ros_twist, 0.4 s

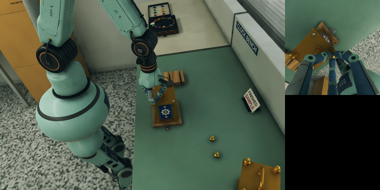R 289 -210 156, -1 0 -100, -100 3 1, 11, tips 0 -13 147, 12 6 147, -12 6 146. Base. Camera 121 -826 755, 15 73 -66, 93 -34 -17

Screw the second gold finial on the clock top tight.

twist: {linear: {x: 0.001, y: -0.001, z: 0.005}, angular: {x: 0.02, y: 0.01, z: 1.93}}
gripper: {position: 0.019}
thumb: {thumb_x: 0.000, thumb_y: -0.006, thumb_z: 0.000}
index: {index_x: 0.007, index_y: 0.003, index_z: 0.000}
middle: {middle_x: -0.006, middle_y: 0.003, middle_z: 0.001}
cmd_vel: {linear: {x: 0.000, y: 0.000}, angular: {z: 0.000}}
